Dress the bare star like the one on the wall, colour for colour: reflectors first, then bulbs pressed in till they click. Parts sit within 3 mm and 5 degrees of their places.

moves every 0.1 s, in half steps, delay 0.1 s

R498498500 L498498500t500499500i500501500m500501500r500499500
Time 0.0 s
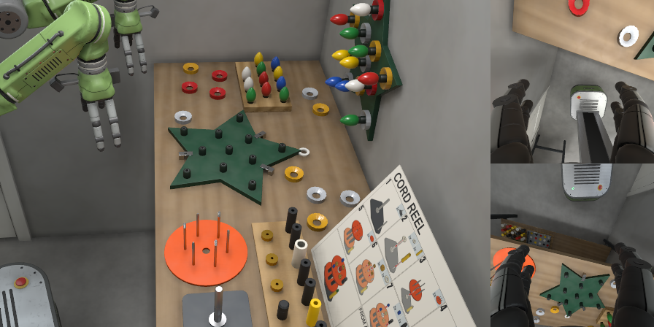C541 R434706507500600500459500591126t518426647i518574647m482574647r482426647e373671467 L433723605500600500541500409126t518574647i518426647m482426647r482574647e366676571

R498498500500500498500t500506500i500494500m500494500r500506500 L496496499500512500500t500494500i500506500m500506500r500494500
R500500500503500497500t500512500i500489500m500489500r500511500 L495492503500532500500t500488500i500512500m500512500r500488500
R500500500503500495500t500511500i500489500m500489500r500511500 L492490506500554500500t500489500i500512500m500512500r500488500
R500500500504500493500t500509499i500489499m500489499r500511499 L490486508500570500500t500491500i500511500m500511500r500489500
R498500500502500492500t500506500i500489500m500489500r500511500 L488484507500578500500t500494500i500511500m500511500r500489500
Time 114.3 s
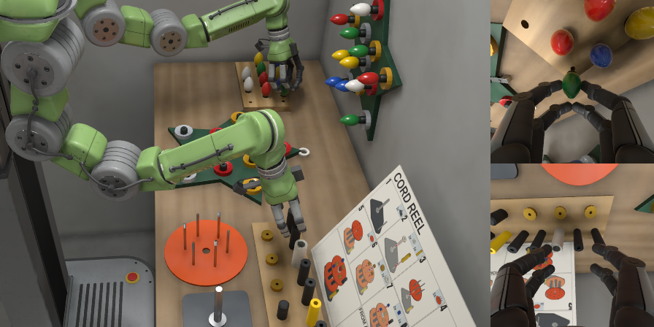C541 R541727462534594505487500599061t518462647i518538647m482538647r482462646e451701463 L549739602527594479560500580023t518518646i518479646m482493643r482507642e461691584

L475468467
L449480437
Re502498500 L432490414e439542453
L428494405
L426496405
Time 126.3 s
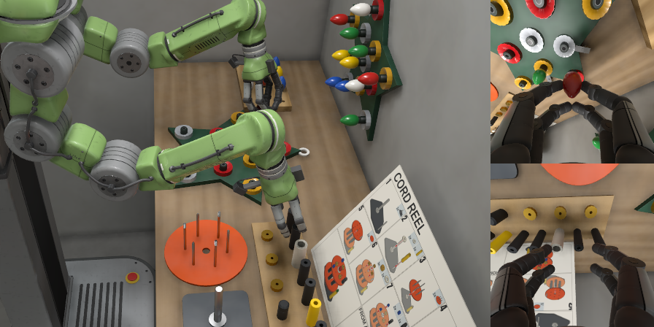C541 R541727462534594505487500599061t518462647i518538647m482538647r482462646e451701463 L530724552527594480560500580023t518519646i518480646m482493642r482507643e442695563

L487482386
L487484386
L487498386
L486518392
L487550415
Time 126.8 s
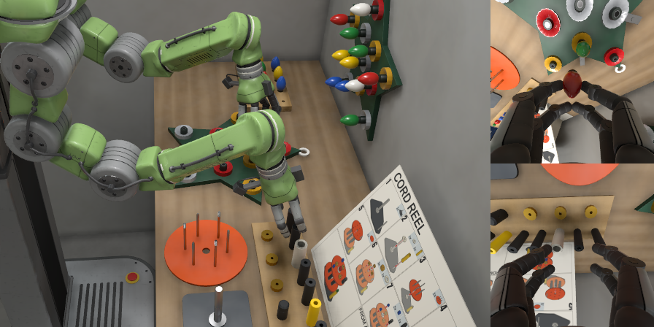C541 R541727462534594505487500599061t518462647i518538647m482538647r482462646e451701463 L527720522527594480560500580023t518519646i518480646m482493642r482507643e442693554

L491572442
L494570472
L497550493
L499526504
hold
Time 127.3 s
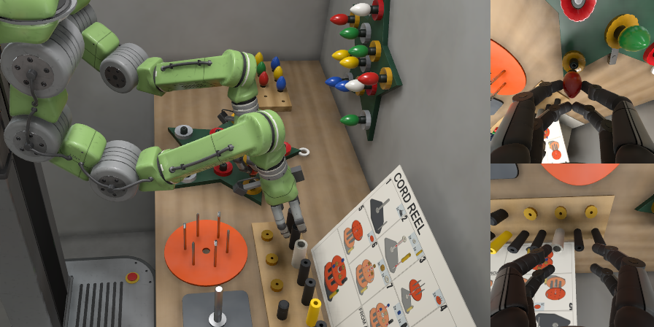C541 R541727462534594505487500599061t518462647i518538647m482538647r482462646e451701463 L526735508527594480560500580023t518519646i518480646m482493642r482507643e440697551

hold
hold
hold
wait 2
L497500503
hold
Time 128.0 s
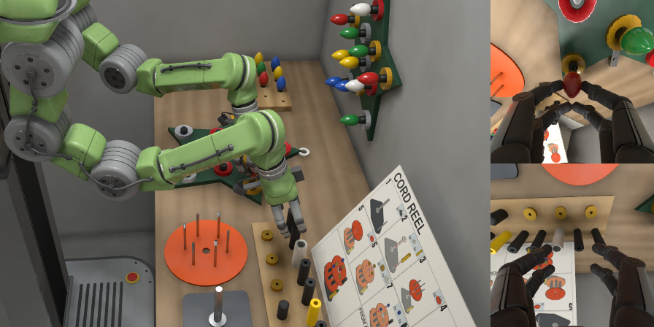C541 R541727462534594505487500599061t518462647i518538647m482538647r482462646e451701463 L526736509527594479561500580023t518519646i518480646m482493642r482507643e440698551

hold
hold
L500504502
L500510502
L500518502
L500520502
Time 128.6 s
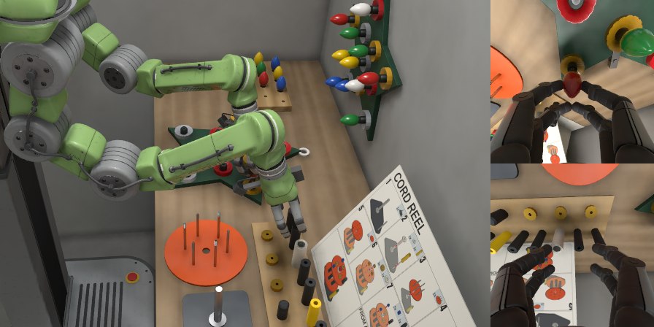C541 R541727462534594505487500599061t518462647i518538647m482538647r482462646e451701463 L526738509527594479560500580023t518519646i518480646m482493642r482507643e440698551

L498514501
hold
hold
hold
L498510501t501480492i499529487m500516492r500484492
L498522501t501466481i500546470m500533476r500467476
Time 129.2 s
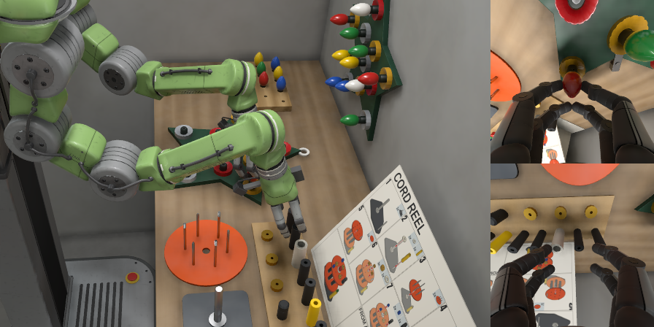C541 R541727462534594505487500599061t518462647i518538647m482538647r482462646e451701463 L526740509527594479560500580023t518519646i518480646m482493642r482507643e439699551

L498528501t501458470i500556453m500542462r500458461
L495534503
L495534503t500458470i500556453m500541462r500458461
L493532503
L493522503
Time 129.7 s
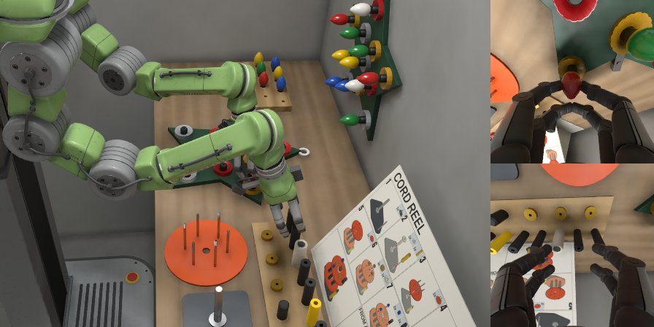C541 R541726462534594505487500599061t518462647i518538647m482538647r482462646e451701463 L526742509528594479561500580020t519516644i518480645m482496641r482505641e440700551

L493512503
L495510503
hold
hold
L493500503
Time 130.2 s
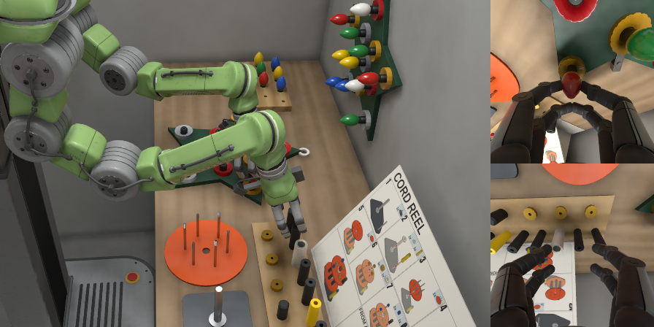C541 R542727462534594505487500599061t518462647i518538647m482538647r482463646e451701463 L526742509527594479561500580020t518516644i518481645m482496641r482505641e440700551

L493492503
L495492503
hold
L493492503500500498500
hold
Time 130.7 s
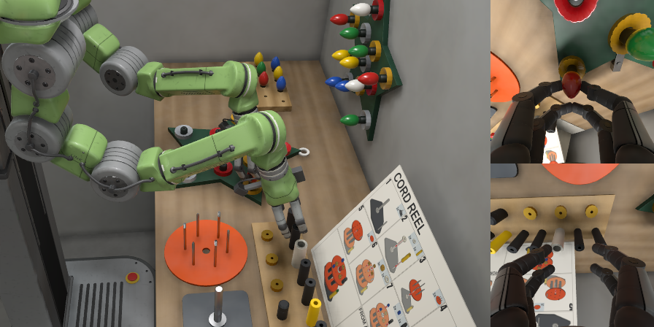C541 R542727461534594505487500599061t518462647i518538647m482538647r482463646e451701463 L526741509527594479561500580020t518516644i518481645m482496641r482505641e439699551

L495492503
Lt500466480i500547469m500534474r500466473
L495496503t500488495i500519493m500513493r500486493
L495498503t500501500i500501500m500500501r500500501
Lt500501500i500499500m500499500r500501500
Lt500501499i500499499m500499499r500501499
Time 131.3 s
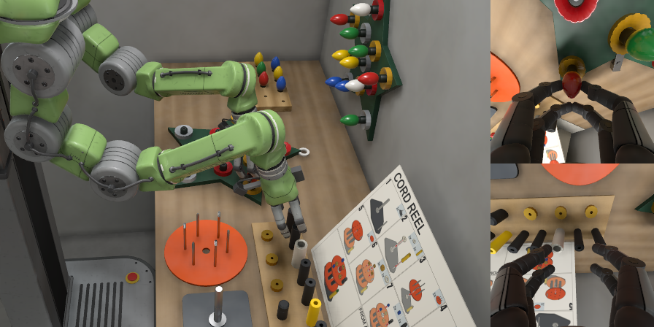C541 R541727462534594505487500599061t518462647i518538647m482538647r482462646e450701463 L526741509528594479561500580022t518518645i518480646m482495642r482506642e439700551

Lt500501499i500499499m500499499r500501499
L497494503t500505500i500495500m500493501r500507501
L498468508t500514501i500487501m500480504r500519503
L502440519i500487501m500479504r500521504
L508428547t500507501i500493501m500483503r500517503
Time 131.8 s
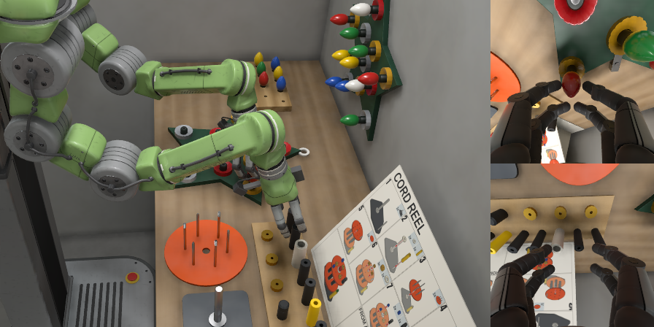C541 R542727462534594505487500599061t518462647i518538647m482538647r482462646e451701463 L526739510527594479561500580035t518525645i518474646m482487643r482513643e439699551

L513434577i500500501m500490502r500510502
L516456600i500502500m500495501
L519480613
L519498620
L519504620m500499500r500501500
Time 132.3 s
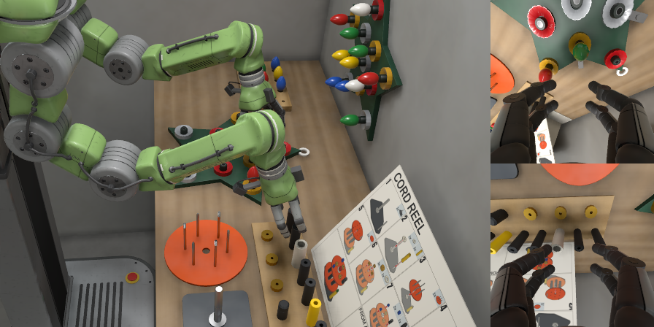C541 R541727462534594505487500599061t518462647i518538647m482538647r482462646e451701463 L530726529527594479561500580048t518532646i518468647m482469647r482531647e442695557

L520506618
L520506616
L520504616
L520506618
L520504618
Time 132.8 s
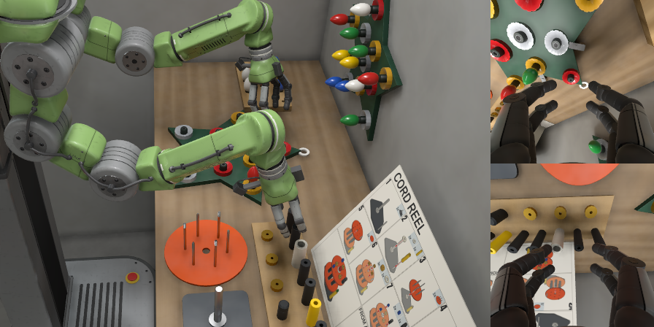C541 R541727462534594505487500599061t518462647i518538647m482538647r482462646e451701463 L535728559527594479561500579048t518532646i518468646m482468647r482532647e446694566

L518506617
L518504617
L520504618
L520504616
L521506614
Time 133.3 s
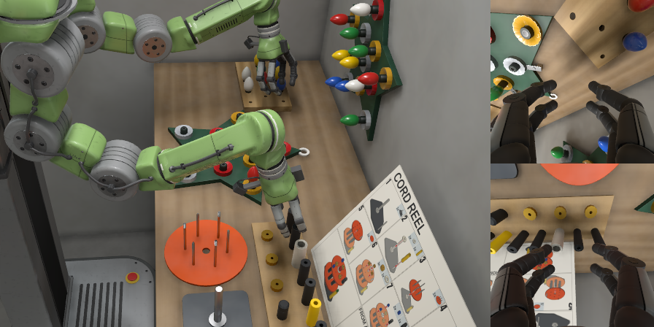C541 R541727462534594505487500599061t518462647i518538647m482538647r482462646e451701463 L541729590527594479561501579048t518532646i518468646m482468647r482532647e454690578

L521510612
L522512602
L518520564
L513524522
L507518497
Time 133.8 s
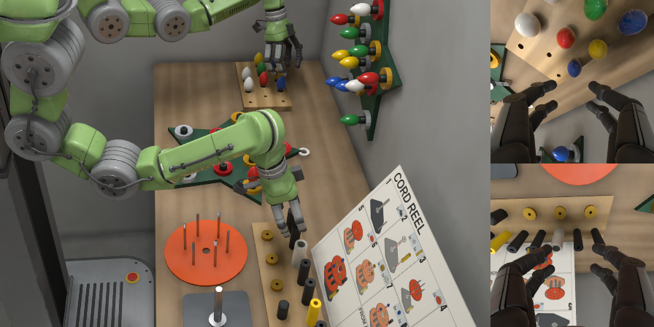C541 R541727462534594505487500599061t518462647i518538647m482538647r482462646e450701463 L546732615527594478561501579048t518532646i518468646m482468647r482532647e463684592

L501506494
hold
hold
hold
hold
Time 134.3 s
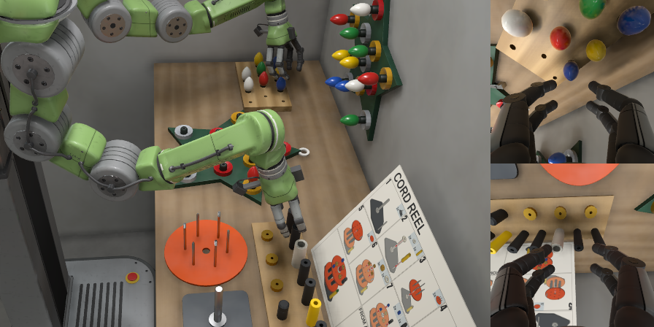C541 R541727462534594505487500599061t518462647i518538647m482538647r482462646e450701463 L548735616527594479561500580048t518532646i518468646m482468647r482532647e463685591

hold
L499498498
L499498496
hold
hold
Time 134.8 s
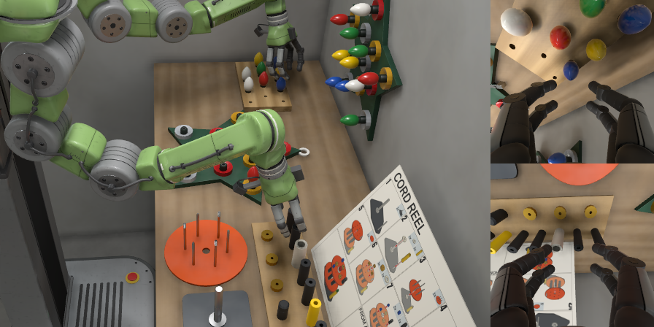C541 R541727462534594505487500599061t518462647i518538647m482538647r482462646e450701463 L548735616527594479561500580048t518532646i518468646m482468647r482532647e463685591

hold
L495524497t500495500i500505500m500505500r500494500
L494548492t500490500i500511500m500511500r500489500
L494552492t500489500i500512500m500512500r500488500
L497532497t500489500i500511500m500511500r500490500
